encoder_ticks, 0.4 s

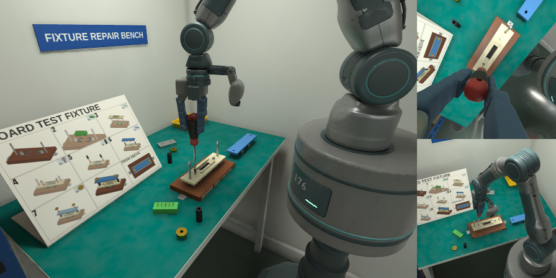R joints 29 22 124 1 34 -86, 412 -210 211, 2 0 -100, -83 56 -1, 31. Torso joints 258. Base. Camera 589 408 483, -29 -85 -43, -95 32 0
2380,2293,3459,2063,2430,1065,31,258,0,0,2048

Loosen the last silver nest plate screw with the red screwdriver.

2394,2298,3451,2056,2434,478,21,258,0,0,2048
